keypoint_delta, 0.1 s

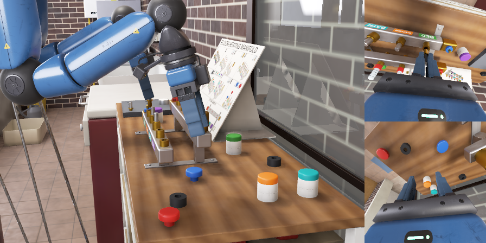R 28 217 807, 25 97 -4, 16 0 99, 52. L -105 232 1228, 25 97 4, -18 0 98, 10. Base. Camera 1261, -1 25 97, 100 2 0

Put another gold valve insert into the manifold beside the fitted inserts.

R500500500 L500504501501500490497500510 B500500500
